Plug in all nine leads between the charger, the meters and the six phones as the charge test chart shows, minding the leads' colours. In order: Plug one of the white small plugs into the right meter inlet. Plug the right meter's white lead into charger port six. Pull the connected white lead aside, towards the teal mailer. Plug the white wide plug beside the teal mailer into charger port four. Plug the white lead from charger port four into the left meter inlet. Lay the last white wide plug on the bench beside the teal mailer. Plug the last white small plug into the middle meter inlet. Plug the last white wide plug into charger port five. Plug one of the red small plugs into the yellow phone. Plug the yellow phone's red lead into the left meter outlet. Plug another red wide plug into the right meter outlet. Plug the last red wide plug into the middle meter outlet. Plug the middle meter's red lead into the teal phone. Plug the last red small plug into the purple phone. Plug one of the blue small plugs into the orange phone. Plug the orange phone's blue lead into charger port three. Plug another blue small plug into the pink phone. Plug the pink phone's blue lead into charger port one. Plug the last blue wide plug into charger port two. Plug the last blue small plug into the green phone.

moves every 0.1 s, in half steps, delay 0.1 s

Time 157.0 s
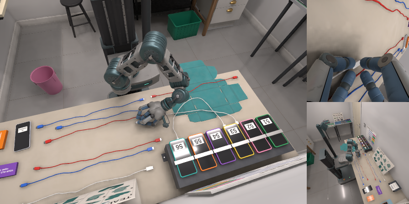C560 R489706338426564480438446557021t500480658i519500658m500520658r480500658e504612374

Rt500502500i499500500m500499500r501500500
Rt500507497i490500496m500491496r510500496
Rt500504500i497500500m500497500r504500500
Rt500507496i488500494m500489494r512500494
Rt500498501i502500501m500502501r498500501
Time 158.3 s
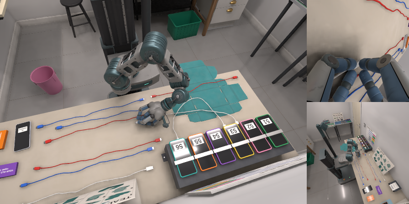C560 R489707338426564480438446557013t500484657i516500658m500516658r484500658e504612374

Rt500505500i495500500m500495500r505500500
Rt500505500i495500500m500494500r505500500
Rt500505500i495500500m500494500r506500500
Rt500506499i494500499m500493499r506500499
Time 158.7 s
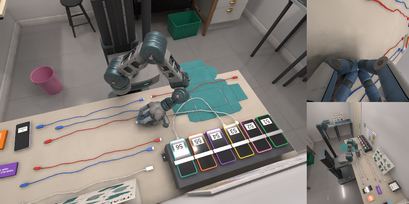C560 R489707338426564480438446557003t500489658i512500659m500512659r489500659e504612374

Rt500507497i490500495m500489495r510500495
Rt500517490i474500484m500473483r526500484
Rt500519488i471500481m500470480r529500481
Rt500515491i476500486m500476485r523500486
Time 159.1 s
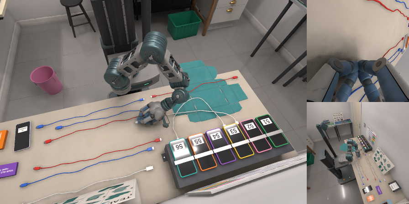C560 R489707338426564480438446557000t500491658i510500658m500510659r491500658e504612374

hold
hold
hold
Rt500516491i477500485m500476485r523500485
Ri476500484m500475484r524500484
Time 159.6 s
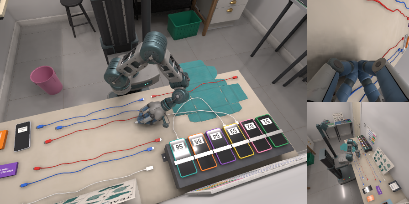C560 R489707338426564480438446557000t500491658i510500659m500510659r490500658e504612374

Rt500517490i475500484m500474483r525500484
Ri474500483r526500483
Rt500518489m500473482r527500482
Ri473500482m500472481
Rt500519488i472500481m500471480r528500481
Rt500520488i471500480r529500480
Rt500520487m500470479r530500479
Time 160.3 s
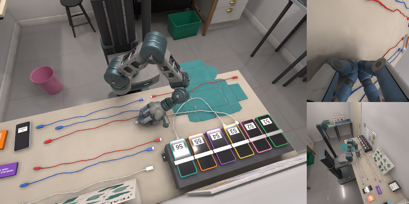C560 R489707338426564480438446557000t500491658i510500658m500509659r490500658e504612374

Rt500521487i470500479m500469478
Ri469500478r531500478
Rt500519488i472500480m500472480r528500480
Rt500509493i485500489m500485489r515500489
Rt500497498i501500497m500501497r499500497
Rt500493500i507500499m500507499r493500499
Rr494500500
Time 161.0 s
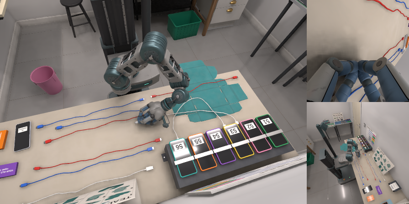C560 R489707338426564480438446557003t500489657i512500657m500511657r489500657e504612374

hold
Rt500498500
hold
hold
hold
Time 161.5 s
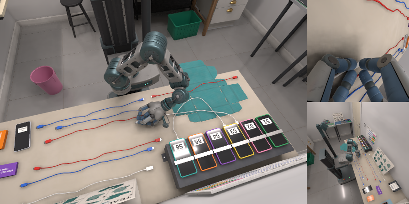C560 R489707338426564480438446557014t500484657i517500657m500516657r484500657e504612374

R497500501
R496500500
R496500498
R498500499
hold
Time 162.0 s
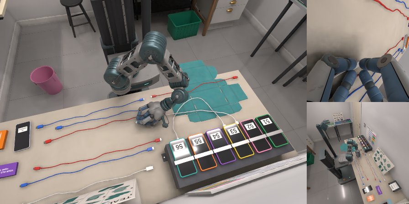C560 R488707338426564480438446557014t500484657i517500657m500516657r484500657e504612373

Rt500504500i496500500m500495500r505500500
hold
Rt500505500i496500500m500495500
Rt500505500i496500500m500495500r505500500
Rt500505500i496500500m500495500r505500500
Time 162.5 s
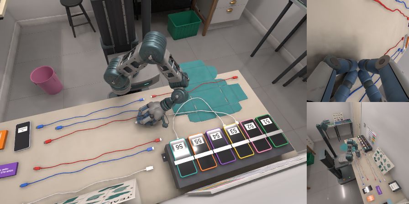C560 R488707338426564480438446557006t500488657i513500657m500512658r487500658e504612374

Rt500505500i495500500m500494500r506500500
Rt500505500i494500500m500494499r506500499
Ri493500499
Rt500512493i482500490m500481489r519500489
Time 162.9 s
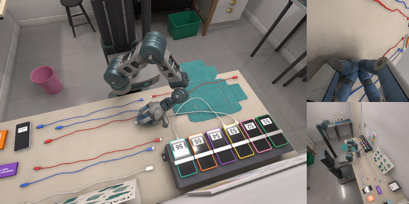C560 R488707338426564480438446557002t500490659i512500659m500511660r489500660e504612374

Rt500522486i468500478m500466477r533500478
Rt500528479i460500467m500458466r541500467
Rt500523485i467500476m500465475r535500475
Rt500518490i475500484m500473483r527500483
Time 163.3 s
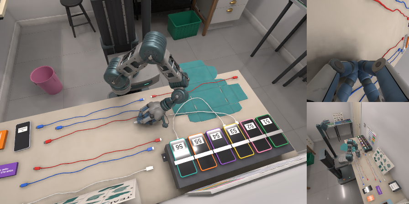C560 R488707338426564480438446557000t500492658i510500658m500509659r491500659e504612374

Rt500516491i477500486m500475485r525500485
hold
Rr526500484
hold
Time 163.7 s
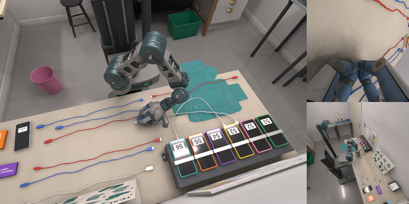C560 R488707338426564480438446557000t500491659i511500659m500509659r490500659e504612374

hold
Rt500515492i480500488m500478487r522500487
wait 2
Rt500514492m500479487
Ri481500489m500480488r521500488
hold
Ri480500488m500479487r522500487
hold
Rt500512493i482500490m500481489r519500489
Rt500504496i492500494m500492493r509500493
Rt500495498i502500497m500503497r498500497
Rt500493499i506500498m500507498r494500498
Ri505500499
hold
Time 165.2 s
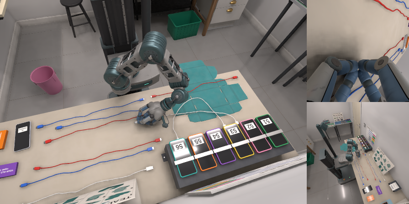C560 R488707338426564480438446557009t500486657i514500657m500514657r486500657e504612374

hold
hold
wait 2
R496500498
R493500496
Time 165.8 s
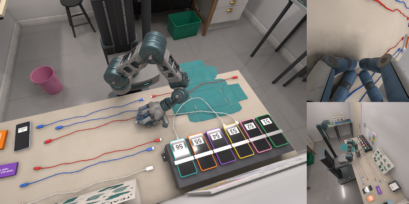C560 R488707338426564480438446557014t500484657i517500657m500517657r484500657e504612373

R492500498
hold
R498500499
hold
Rt500505500i496500500m500495500r505500500
hold
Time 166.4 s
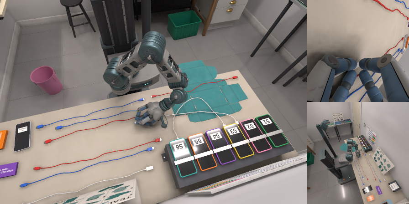C560 R487707338426564480438446557013t500484657i517500657m500517657r484500657e503612373

Rt500505500i496500500m500495500
Rt500505500i496500500m500495500r505500500
Rt500506500i495500500m500495500r505500500
Ri495500500m500494500r506500500
